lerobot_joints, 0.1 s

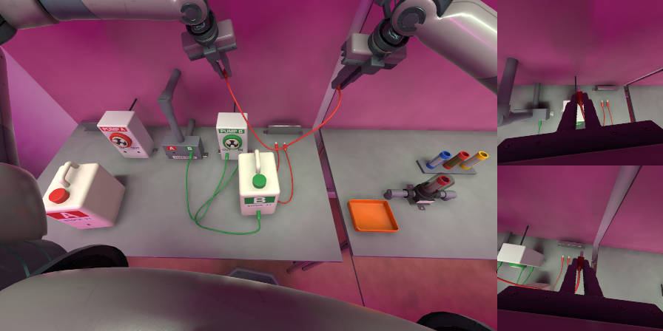R joints 85 40 -70 105 71 -86 54, 706 -169 385, 45 17 -88, 17 -98 -10, 14. L joints 110 41 -105 108 76 -69 88, 705 190 386, 50 -7 -86, 23 -95 21, 14. Torso joints 855. Base. Camera 127 13 729, 56 10 -82, 17 -99 0
{"right_j1.pos": 85.3, "right_j2.pos": 39.7, "right_j3.pos": -69.9, "right_j4.pos": 105.3, "right_j5.pos": 70.9, "right_j6.pos": -86.3, "right_j7.pos": 54.5, "right_grip.pos": 11, "left_j1.pos": 109.6, "left_j2.pos": 41.0, "left_j3.pos": -104.6, "left_j4.pos": 108.0, "left_j5.pos": 76.5, "left_j6.pos": -68.6, "left_j7.pos": 87.9, "left_grip.pos": 11, "t1.pos": 854.9, "forward.pos": 0.0, "left.pos": 0.0, "turn_left.pos": 0.0}

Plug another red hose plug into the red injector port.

{"right_j1.pos": 85.7, "right_j2.pos": 39.6, "right_j3.pos": -69.6, "right_j4.pos": 104.9, "right_j5.pos": 71.3, "right_j6.pos": -86.6, "right_j7.pos": 54.2, "right_grip.pos": 0, "left_j1.pos": 110.1, "left_j2.pos": 41.3, "left_j3.pos": -104.5, "left_j4.pos": 107.9, "left_j5.pos": 76.5, "left_j6.pos": -68.9, "left_j7.pos": 87.3, "left_grip.pos": 0, "t1.pos": 854.8, "forward.pos": 0.0, "left.pos": 0.1, "turn_left.pos": 0.0}
